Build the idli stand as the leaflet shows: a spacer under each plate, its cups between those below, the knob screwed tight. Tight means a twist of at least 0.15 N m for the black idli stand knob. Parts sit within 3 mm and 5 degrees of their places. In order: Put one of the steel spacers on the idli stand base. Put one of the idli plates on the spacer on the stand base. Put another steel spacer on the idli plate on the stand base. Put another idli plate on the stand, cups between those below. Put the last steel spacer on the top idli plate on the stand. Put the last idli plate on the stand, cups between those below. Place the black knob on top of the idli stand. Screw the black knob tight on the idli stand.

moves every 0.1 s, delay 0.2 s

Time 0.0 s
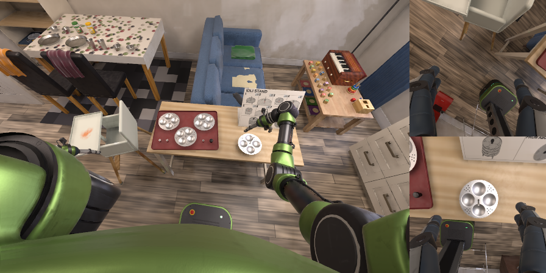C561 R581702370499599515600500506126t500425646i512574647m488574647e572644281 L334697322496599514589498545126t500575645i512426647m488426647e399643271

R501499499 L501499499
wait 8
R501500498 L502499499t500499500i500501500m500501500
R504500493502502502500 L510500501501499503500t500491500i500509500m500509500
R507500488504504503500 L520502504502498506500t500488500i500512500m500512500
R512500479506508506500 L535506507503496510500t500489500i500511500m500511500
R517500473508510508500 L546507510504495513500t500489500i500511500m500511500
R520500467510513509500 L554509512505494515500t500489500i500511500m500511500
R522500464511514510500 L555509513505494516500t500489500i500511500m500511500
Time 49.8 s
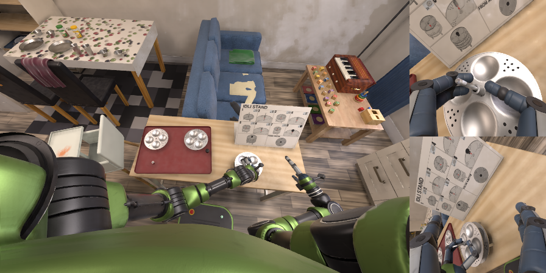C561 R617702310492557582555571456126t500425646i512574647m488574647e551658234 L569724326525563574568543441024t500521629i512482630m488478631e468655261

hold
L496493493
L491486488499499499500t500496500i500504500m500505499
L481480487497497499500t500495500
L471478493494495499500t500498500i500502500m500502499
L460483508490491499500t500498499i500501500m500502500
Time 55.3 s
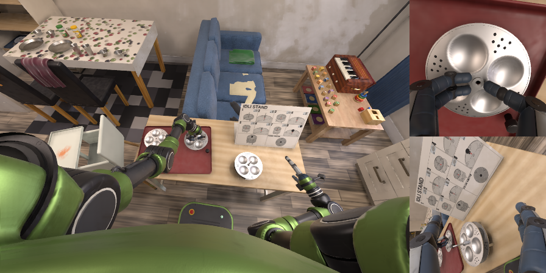C561 R617702310492557582555571456126t500425646i512574647m488574647e551658234 L483741376500600500600500500018t500518628i512482631m488483631e454644301

Lt500496501i500505500m500506500
Lt500496501i500505500m500505500
Li500505500m500501500
L499502498t500501501i500505500m500500499
Li500505500
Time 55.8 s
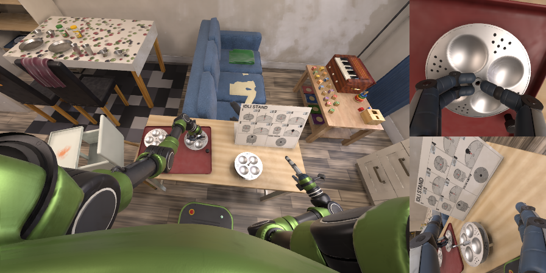C561 R617702310492557582555571456126t500425646i512574647m488574647e551658234 L483741376500600500600500500006t500512629i512489631m488489631e454644301

Lt500496498i500504497m500505497
Lt500491495i500507495m500509496
Lt500487491i500510492m500512494
Lt500487492i500510493
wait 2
L499497498
L499493498
L499488498
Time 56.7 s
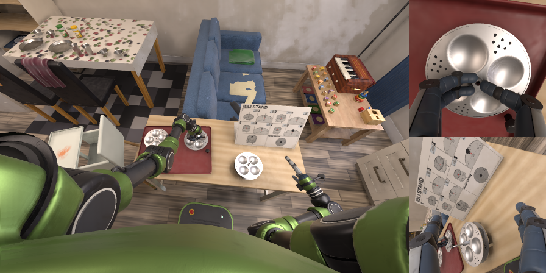C561 R617702310492557582555571456126t500425646i512574647m488574647e551658234 L483741376500600500600500501005t500512628i512491631m488489631e454644301

L500484499
L502478497500501500500
L508471494
L520467487500503500500
L533468478500505500500
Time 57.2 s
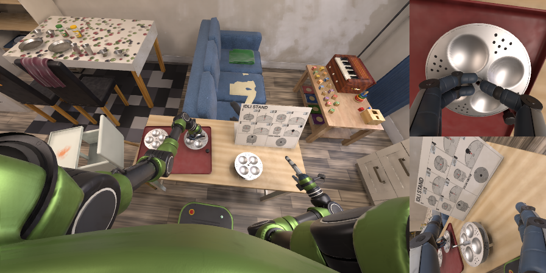C561 R617701310492557582555571456126t500425646i512574647m488574647e552658233 L483736375500600500600500500005t500512629i512491631m488489631e453646296

L542469472500507500500
L547469470499508500500i500511492m500511494
L547470470499508500500
L545471471499507500500
L538475475500506499500
